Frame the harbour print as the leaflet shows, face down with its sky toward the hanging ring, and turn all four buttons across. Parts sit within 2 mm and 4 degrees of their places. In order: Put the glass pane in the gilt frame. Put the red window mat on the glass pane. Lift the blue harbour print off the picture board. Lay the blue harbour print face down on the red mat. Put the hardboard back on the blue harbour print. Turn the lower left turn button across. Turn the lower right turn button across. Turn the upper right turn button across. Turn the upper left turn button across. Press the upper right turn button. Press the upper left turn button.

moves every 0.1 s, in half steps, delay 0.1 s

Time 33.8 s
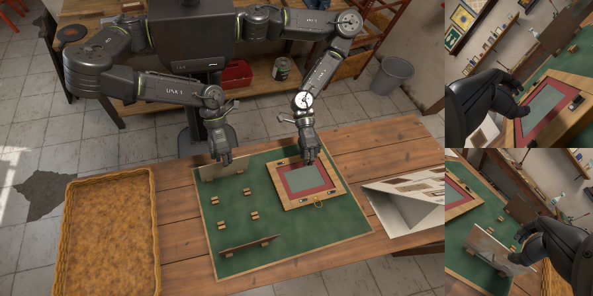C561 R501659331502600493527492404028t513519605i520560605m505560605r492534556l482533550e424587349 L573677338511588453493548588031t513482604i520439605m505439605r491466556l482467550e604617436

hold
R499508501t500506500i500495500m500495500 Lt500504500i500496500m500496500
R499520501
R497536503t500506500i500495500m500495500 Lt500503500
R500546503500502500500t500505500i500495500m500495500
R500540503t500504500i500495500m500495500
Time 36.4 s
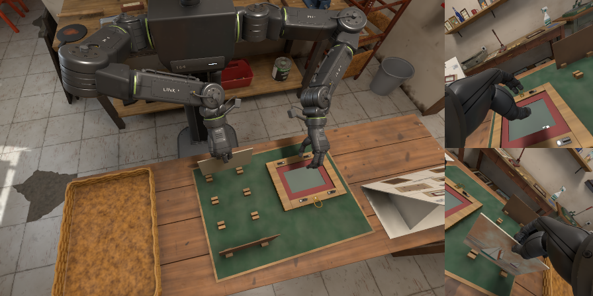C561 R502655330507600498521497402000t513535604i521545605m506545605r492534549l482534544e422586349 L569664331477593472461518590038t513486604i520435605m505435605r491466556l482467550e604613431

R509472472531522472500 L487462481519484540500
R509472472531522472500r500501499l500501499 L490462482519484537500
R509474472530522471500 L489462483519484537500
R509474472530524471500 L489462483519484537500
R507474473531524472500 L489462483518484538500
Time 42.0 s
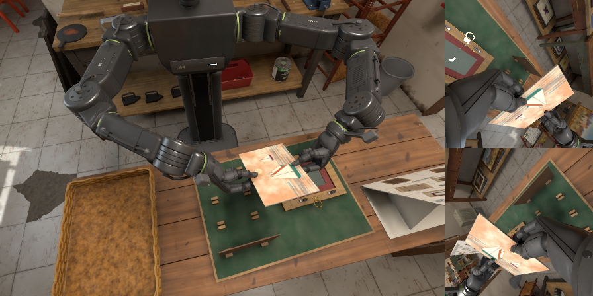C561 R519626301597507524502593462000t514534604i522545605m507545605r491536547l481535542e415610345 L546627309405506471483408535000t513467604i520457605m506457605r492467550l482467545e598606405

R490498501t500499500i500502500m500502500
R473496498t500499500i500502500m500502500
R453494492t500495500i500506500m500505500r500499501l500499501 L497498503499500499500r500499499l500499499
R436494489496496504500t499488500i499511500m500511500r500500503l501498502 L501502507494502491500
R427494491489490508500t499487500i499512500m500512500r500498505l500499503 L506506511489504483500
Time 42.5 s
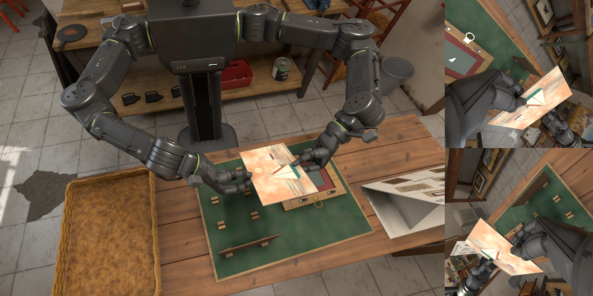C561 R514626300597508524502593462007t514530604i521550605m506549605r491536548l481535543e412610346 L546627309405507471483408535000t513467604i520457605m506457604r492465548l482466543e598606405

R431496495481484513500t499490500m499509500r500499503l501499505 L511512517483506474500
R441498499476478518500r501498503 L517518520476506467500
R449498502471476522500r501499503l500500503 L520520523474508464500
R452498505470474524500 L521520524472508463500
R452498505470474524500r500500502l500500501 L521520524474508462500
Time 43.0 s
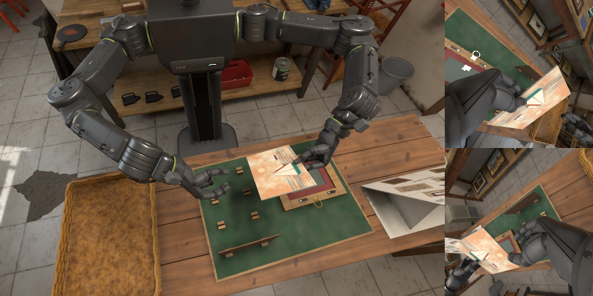C561 R500626299591524534498585448029t513519604i520561605m505560605r492533553l482534548e405609347 L550631312407523473466420549000t513467604i520457605m506458604r492465547l482465543e600606410

R452500505469474522500r500500502l501499502 L518520524474508462500
R452500505469474522500 L517520523474508462500e508496528
R453500507470474524500e484480507 L518520524475508463500
R453500507470474524500e483480508 L518520524475508463500
R453498507471474522500e483480508 L518520524474508462500
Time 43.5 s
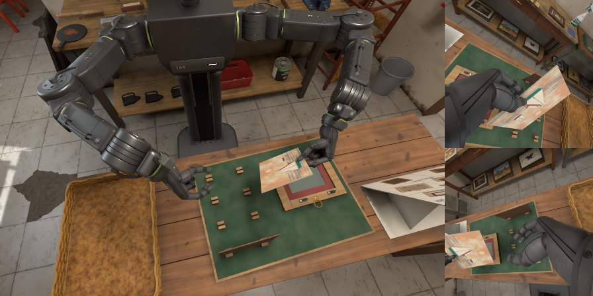C561 R490627299577547542496570429030t513518604i520561605m505560605r492533555l483533550e401605349 L555637317415544471449444565000t513467604i520457605m506458604r492465547l482465543e602606417

R453500507470472524500e482486510 L518520524472508463500
R453498507470474524500e483484508 L518516524472510463500
R453500507470474524500e480480511 L517514526475510463500
R453500507471474522500e476472515 L517514526474508462500
R453500507470472524500e477468517 L517512526474508462500
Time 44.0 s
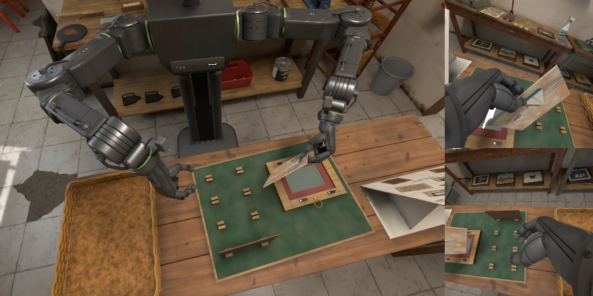C561 R479628300558569543502551414030t513518604i520561605m505560605r492533556l483533550e396601351 L559641322428561466442474577000t513467604i520457605m506458604r492465547l482465543e604608425

R455500508469474522500e476478515 L517512526472508463500
R453500509469474522500e473488515 L517512526474508464500
R453500509470474524500e473492515 L518512524475508463500
R453500509470474524500e473492515 L518512524474508462500
R455502508471474522500e470496518 L517514526474508462500
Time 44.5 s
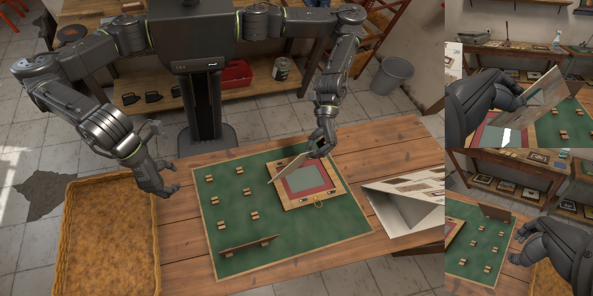C561 R469629301537587534513531406030t513518604i520561605m505560605r492533556l483533550e390596354 L564645327445572457444507583000t513467604i520457605m506458604r492465547l482465543e605611434

R455502508471474522500e470498518 L517516526472510463500
R453502509470474524500e467498521 L518518527472508463500
R453502509470474524500e469494522 L518520527474508462500
R455502511470474524500e469496522 L517520526474508462500
R455502511471474522500 L517524526475508463500t503468481m498515491r500499499
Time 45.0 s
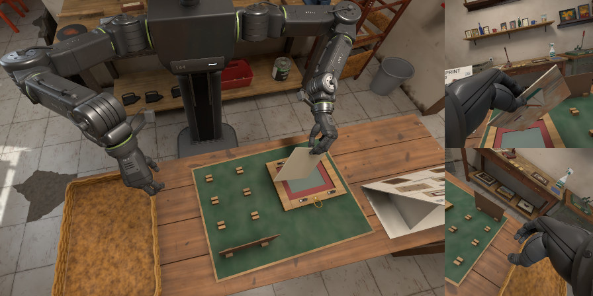C561 R458630302516597518528513405030t513518604i520561605m505560605r492533556l483533550e383595359 L569649332464575445456539581000t513467604i520457605m506458604r492465547l482465543e604614443

R456502509471474522500 L518524524474508464500
R463504508477480517500 L520526526472510463500
R473502507484486513500 L520526526474510462500
R486500506490492507500 L520534526474508462500
R494500503496496504500 L518540524474508462500e500502506
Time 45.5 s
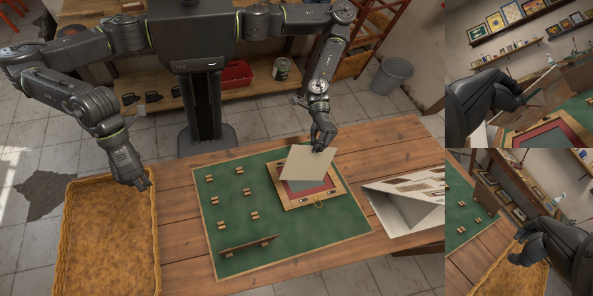C561 R450631303501600501542500409030t513518604i520561605m505560605r492533556l483533550e376596364 L574655336481571432476564573000t513467604i520457605m505457605r492464547l482465543e603617450

L517546526474508462500e501496493
R499500501 L515546524474510464500e503494486
L511538520479508470500e504496484
L507528516485508479500e503498483
L503516511490504487500
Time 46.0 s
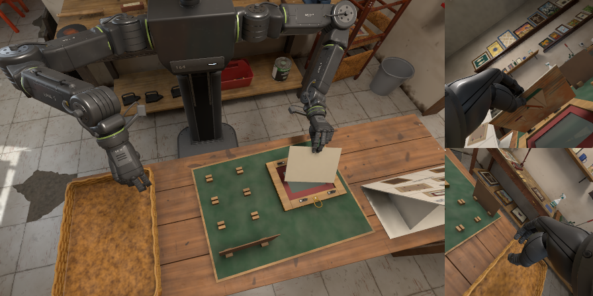C561 R449631303500600500543500410030t513518604i520561605m505560605r492533556l483533550e375596364 L579664341495561421499579561000t512466604i520457605m505457605r492464547l482465543e603617449

hold
hold
hold
hold
L500504500501502499500
L500512500
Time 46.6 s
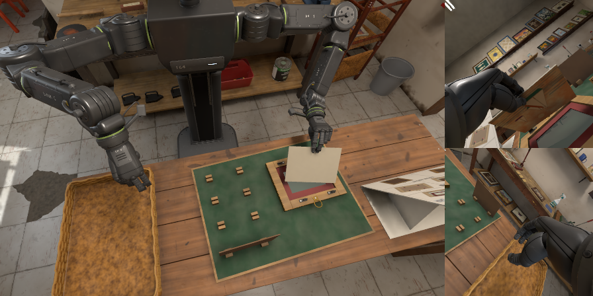C561 R449631303500600500543500410030t513518604i520561605m505560605r492533556l483533550e375596364 L579666342496558419503581558000t512466604i520457605m505457605r492464547l482465543e604617448

L500522500501504496500
L500528500
L500526500
L497520497500498500500
L490510490500488500500
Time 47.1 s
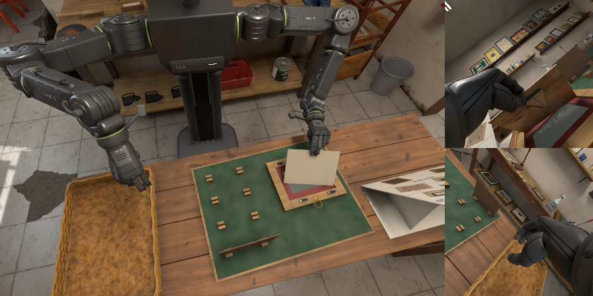C561 R449631303500600500543500410030t513518604i520561605m505560605r492533556l483533550e375596364 L579671341496559419506581559000t512466604i520457605m505457605r492464547l482465543e604617444

L485504481500478500500
L479500473500470500500e499512445
L479500467501464499500e496516436
L479500467501464499500
L482502470501468499500
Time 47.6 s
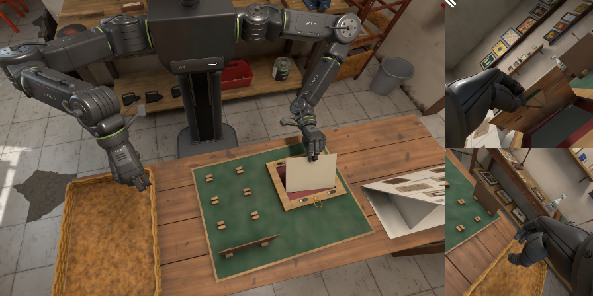C561 R449631303500600500543500410030t513518604i520561605m505560605r492533556l483533550e375596364 L577672335511559420494581559000t512466604i520457605m505457605r492464547l482465543e604619435

L486502480500478500500
hold
hold
L499500501i495517492m498516489
hold
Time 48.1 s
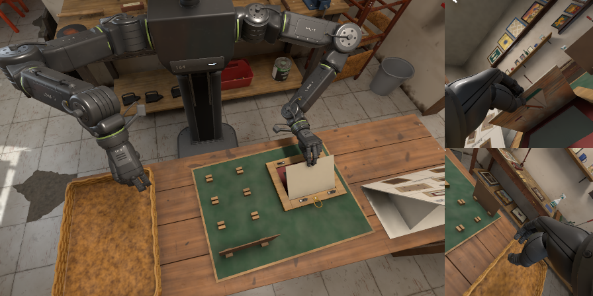C561 R449631303500600500543500410030t513518604i520561605m505560605r492533556l483533550e375596364 L575672332520559422487580558000t512466604i520457605m505457605r492464547l482465543e603621426

hold
L499500501501500499500t503475488i496512494m498513492
L497500503503500500500t501491497i498504498m499504498
L496500504504500501500t499500500i499499500m500499500
L496502507507500501500t499501500i499498500m500498500
L496506507511500503500t499501500i499498500m500498500
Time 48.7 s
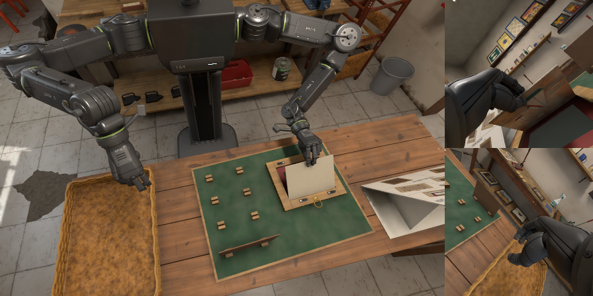C561 R449631303500600500543500410030t513518604i520561605m505560605r492533556l483533550e375596364 L575673332520561423487580559000t513468604i521456606m505456605r492464547l482465543e603621426

L496510510518500504500t500502500i500498500m500498500
L496518510527500507500t500505500i499493500m500494500r500501501l500500501
L497524511537500509500t500512500i500488500m500488500l501502502
L497528511541500510500t500513500i500486500m500486500r500502505l500501504
L497530511539502512500i500490500r500501504l500501503
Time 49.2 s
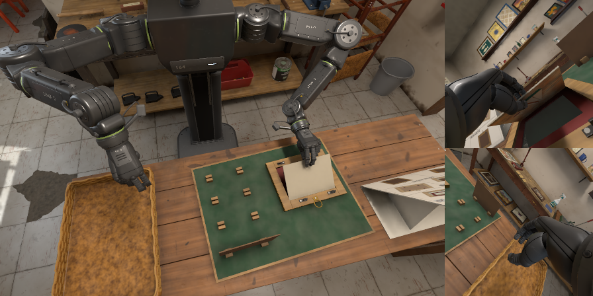C561 R449631303500600500543500410030t513518604i520561605m505560605r492533556l483533550e375596364 L574677334518573434483569571012t512474604i520449606m506450605r492465548l482466544e604620429

L496532510531502509500i499495500
L496534510523500506500r500500502l500500501
L496532513517500503500l501500501
L496526516511500503500r500500502
L494518520507500501500l500500501
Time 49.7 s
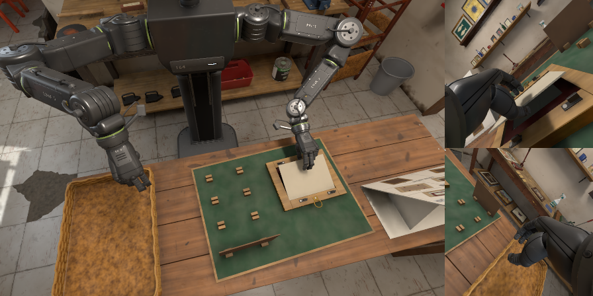C561 R449631303500600500543500410030t513518604i520561605m505560605r492533556l483533550e375596364 L573684337512587452480550584032t512484604i520440606m506439605r492466552l482467547e604619429

L493508524r500500502l500500501
L494502525l500500501
L494500523r500500502l500500501
L497502511t500498500l500500501
L500502497l500500501
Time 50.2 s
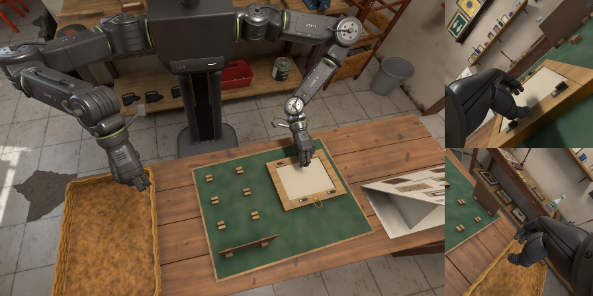C561 R449631303500600500543500410030t513518604i520561605m505560605r492533556l483533550e375596364 L572687341512588454480547586032t512484604i520440606m506439605r492466555l482467549e604619431

L504500484
L504492479
L504472482
L502452487
L500444494
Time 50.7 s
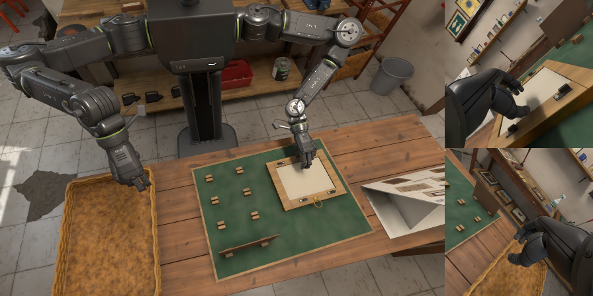C561 R449631303500600500543500410030t513518604i520561605m505560605r492533556l483533550e375596364 L573686339511588455480547586030t512482604i520440606m506439605r492466555l482467549e604619430

L499450501
L499466501
hold
hold
hold
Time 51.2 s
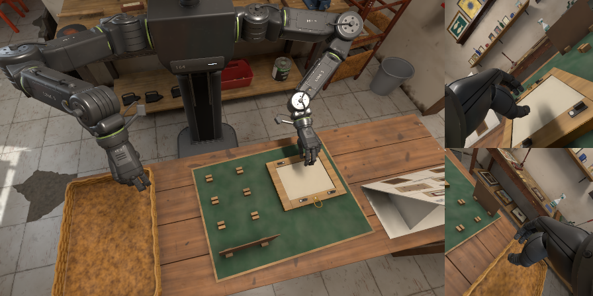C561 R449631303500600500543500410030t513518604i520561605m505560605r492533556l483533550e375596364 L573677338512588455480547586030t512482604i520440606m506439605r492466555l482467549e604617433

hold
L492492494i500501500
L482484481t501495499i500503499m500502499r500500499
L465468459503500500500t500499500i500501500m500501500r500501500e495492443
L451456439504500501500e490486421
L437446424506500500500e484480404
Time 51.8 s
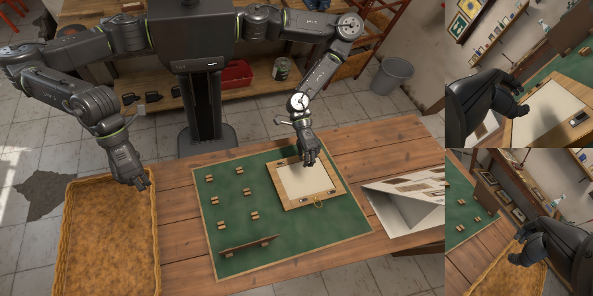C561 R449631303500600500543500410030t513518604i520561605m505560605r492533556l483533550e375596364 L571675334511588455479547586026t513480604i520441605m506441605r492466555l482467549e604617429

L432440419506500500500e476476395
L429436416506500500500r500499500e469472394
L429436416506500503500e457468393
L427444414507500501500e450466395
L425456412510498502500e440466393
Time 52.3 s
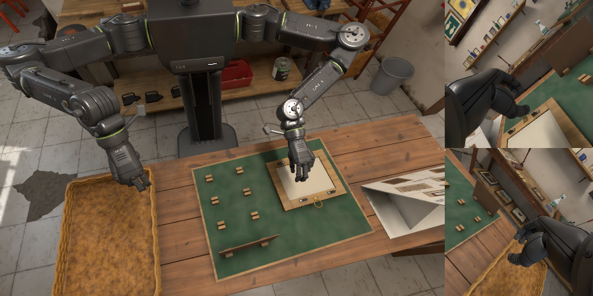C561 R449631303500600500543500410030t513518604i520561605m505560605r492533556l483533550e375596364 L557663316511591459479542588028t512481604i520441606m506440605r492466555l482467549e599612407

L423472407514498503500e428470392
L420484404518498504500
L422494403520498506500
L420500402521498507500
L420504402521498507500
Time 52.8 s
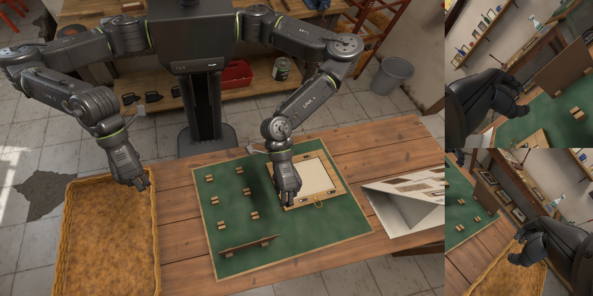C561 R449631303500600500543500410030t513518604i520561605m505560605r492533556l483533550e375596364 L540657295508595470477531592028t512481604i520441606m506440605r492466555l482467549e583605384

L420506402523498506500
L425506406520500506500
L430506412520500506500
L446504433514498506500
L462504456508498503500
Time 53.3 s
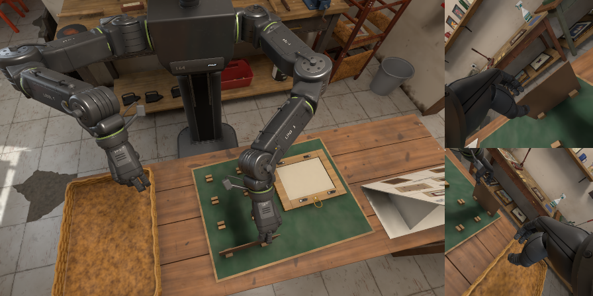C561 R449631303500600500543500410030t513518604i520561605m505560605r492533556l483533550e375596364 L524659274504599488475513596028t512481604i520441606m506440605r492466555l482467549e557607366

L482502479
L496500493500500500500
hold
hold
hold
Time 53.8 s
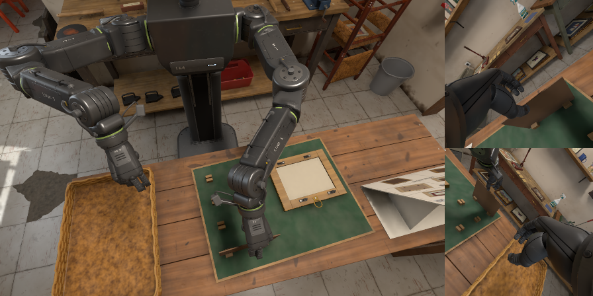C561 R449631303500600500543500410030t513518604i520561605m505560605r492533556l483533550e375596364 L518659268502600493474508596028t512481604i520441606m506440605r492466555l482467549e546610362

hold
hold
L504500504
L506500503
hold
hold
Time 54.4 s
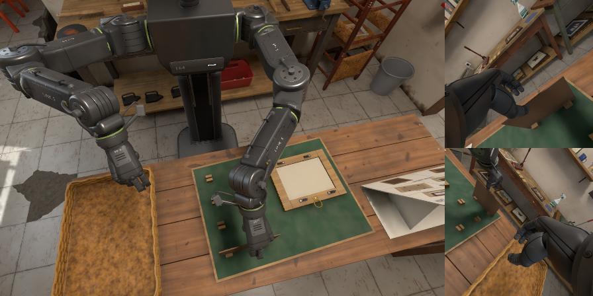C561 R449631303500600500543500410030t513518604i520561605m505560605r492533556l483533550e375596364 L519659268502600492474508596028t512481604i520441606m506440605r492466555l482467549e546610362

hold
L503506503t500498500i500503500m500502500e494502500
L503518503t500495500i500506500m500505500e492508497
L501534504e490518496
L501546504t500496500i500506500m500505500e492524500
L500540506t500496500i500506500m500505500
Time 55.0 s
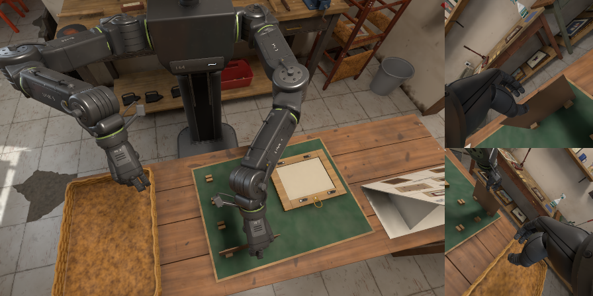C561 R449631303500600500543500410030t513518604i520561605m505560605r492533556l483533550e375596364 L519662267502600492474508596020t513477604i520445606m506444605r492466555l482467549e546611362

L501526504t500496500i500506500m500505500
L501512504t500496500i500506500m500505500
Lt500496500i500506500m500505500
Lt500496500i500506500m500505500
Lt500496500i500505499m500505500
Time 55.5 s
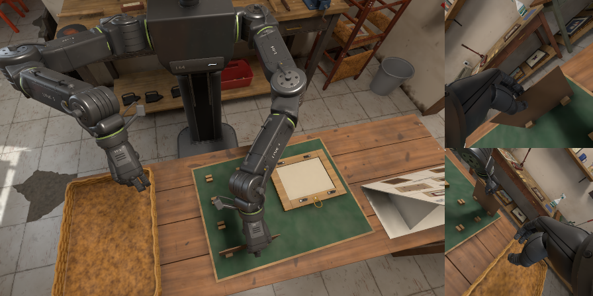C561 R449631303500600500543500410030t513518604i520561605m505560605r492533556l483533550e375596364 L519668268502600492474508596007t513472604i520453606m506451605r492466555l482467549e546614361

Lt500496500m500505500
Lt500499500m500501500
Lt501486495i498508497m499505497r500500499
Lt503474487i496514494m499511493r500500497l501500498
Lt505466480i494519491m498515490
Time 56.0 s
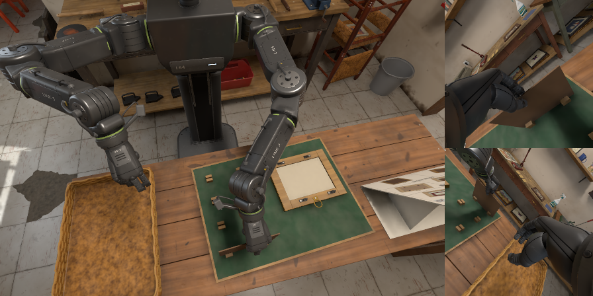C561 R449631303500600500543500410030t513518604i520561605m505560605r492533556l483533550e375596364 L519668268502600492474508596000t513469605i520457606m505456605r492466555l482467549e546614361

Lt505468481i494519490
L501496504i495520489m502515490r500500498l500500498
L501490504r500500498
L500474503i494519490m499514491r500500498l500500498
L501454504
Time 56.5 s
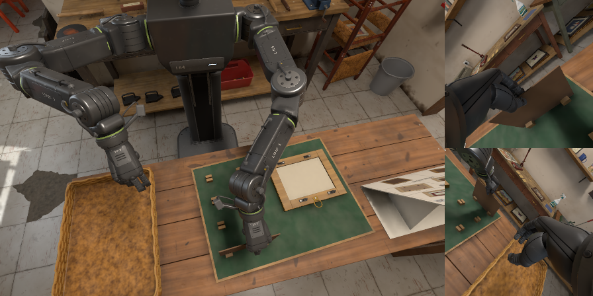C561 R449631303500600500543500410030t513518604i520561605m505560605r492533556l483533550e375596364 L519668268502600492474508596000t513467604i521458606m505457604r492466552l482467547e546613362

L508438514497502500500r500500498l500499498
L520434528492502500500
L545450554484506498500
L566470578476508498500t504469482i494520489r500499498l500499498e628468557
L582486598470510498500
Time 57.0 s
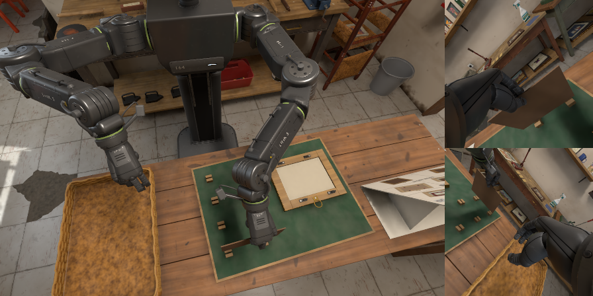C561 R449631303500600500543500410030t513518604i520561605m505560605r492533556l483533550e375596364 L522657271503599487475513596000t513467604i520457606m504457604r492466549l482466544e555607365

L588496610469512500500
L588500613467514498500
R500498503 L586502614467514498500r499499499
L587506611467512498500
L587510611467512498500e592538631
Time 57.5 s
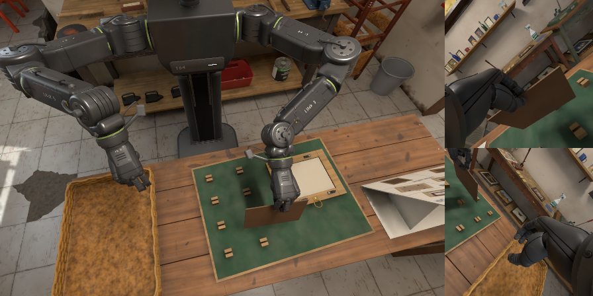C561 R449631303500600500543500410030t513518604i520561605m505560605r492533556l483533550e375596364 L540655293503593463484537592000t512467604i520458605m504457604r492465547l482465543e585607386

L587512611466512497500e579534641
L587514611466512497500
L587520611466512497500
L587524608466512497500
L584528606469512497500
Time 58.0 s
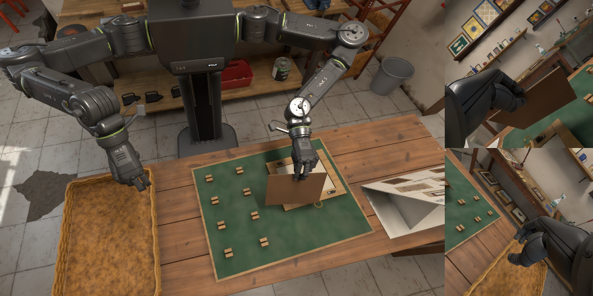C561 R449631303500600500543500410030t513518604i520561605m505560605r492533556l483533550e375596364 L559657316501580440493560580000t512467604i520458605m504457604r491464547l482465543e602615418

L580532601470512495500
L574534593473512495500
L564534583476512496500
L547530566482510498500
L531522546487508498500
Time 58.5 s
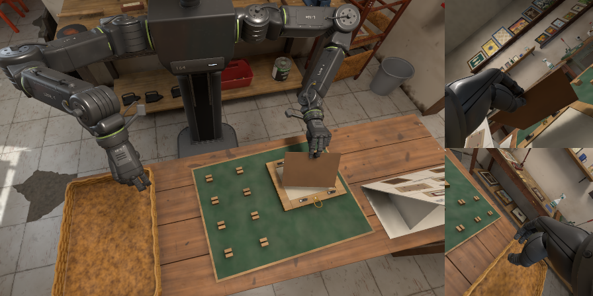C561 R449631303500600500543500410030t513518604i520561605m505560605r492533556l483533550e375596364 L576663336498565424501576565000t512467604i520458605m504457604r491464547l482465543e604616444

L517514526
L507504513497502500500
hold
hold
hold
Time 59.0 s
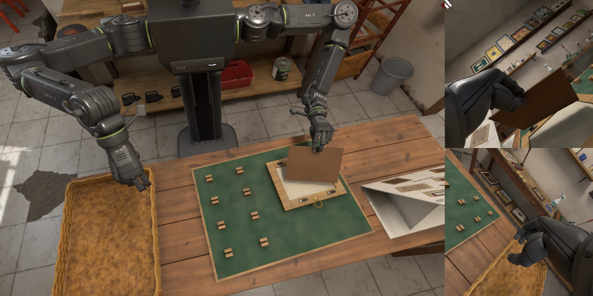C561 R449631303500600500543500410030t513518604i520561605m505560605r492533556l483533550e375596364 L580665342496560420503580560000t512467604i520458605m504457604r491464547l482465543e604616449

hold
hold
L497498500
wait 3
L497506503500496503500
L499514501499494507500
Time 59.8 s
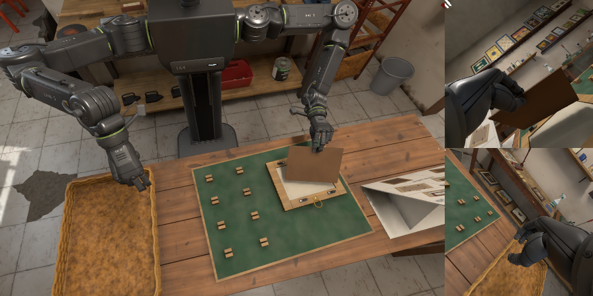C561 R449631303500600500543500410030t513518604i520561605m505560605r492533556l483533550e375596364 L580665342496560420503580560000t512467604i520458605m504457604r491464547l482465543e604616448

L497524500497494508500
L497528500497494508500
L496524499
L496518499500494503500
L490508490500486500500
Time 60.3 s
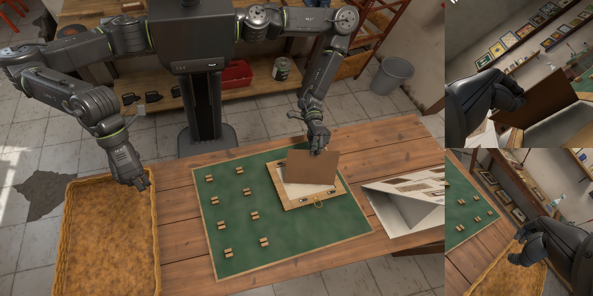C561 R449631303500600500543500410030t513518604i520561605m505560605r492533556l483533550e375596364 L579671341496559419496581559000t512467604i520458605m504457604r491464547l482465543e604617444

L485502481500476500500
L480500472500468500500i493520489r500499500
L478500466500464500500e497516425
L479500467501466499500
L482500470501470499500
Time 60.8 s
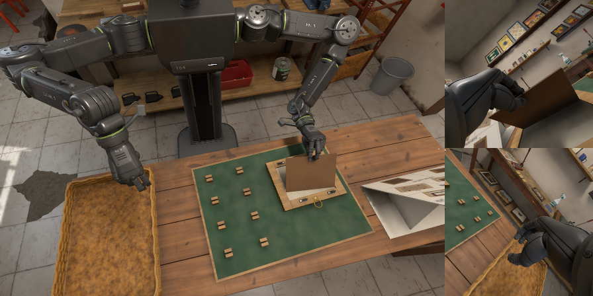C561 R449631303500600500543500410030t513518604i520561605m505560605r492533556l483533550e375596364 L577672336511559420484581557000t512467604i521458605m504457605r491464547l482465543e604620435

L487500481501480499500
hold
L496498499499496499500
Li493521488
L499498501
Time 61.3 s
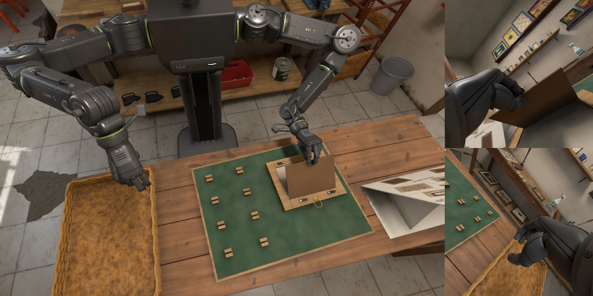C561 R449631303500600500543500410030t513518604i520561605m505560605r492533556l483533550e375596364 L575672332521559422478581555000t512467604i521458605m504457605r491464547l482465543e603622426

L499498501500500500500
hold
Lt503476488i495516492m500511494
Lt501491497i499506498m500504498
L499500504503500500500t500501500i500499500m500499500
L499502507504500501500t500501500
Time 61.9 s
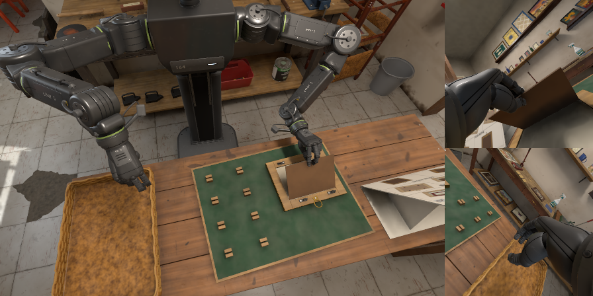C561 R449631303500600500543500410030t513518604i520561605m505560605r492533556l483533550e375596364 L575672332521559422478581555000t512467604i520458605m503456605r491464547l482465543e603623425

L497502508507500501500t500501500i500496501m500498500
L498506510513500504500t500501499i500496500m500497500
L498510510520500506500t501504499i500491500m500494500r500501501l500500501
L497518511530500507500t501511499i500485498m501489500r500500503
L497524511537500509500t501513500i500484499m501487500r500501504l500502504
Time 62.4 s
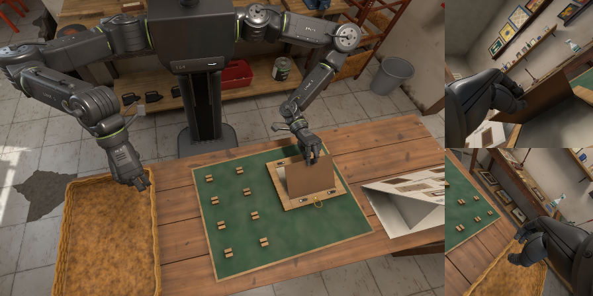C561 R449631303500600500543500410030t513518604i520561605m505560605r492533556l483533550e375596364 L575673334520565427476576561005t512471604i520455606m504453605r491464547l482465543e603622427

L497530511541500510500r500503504l500501503
L497532511540500509500t500506501r500502505l501502505
L496534510531500509500t500504501
L496534510523500506500t500502501l501501503
L497532511516500504500t500499500r500500502
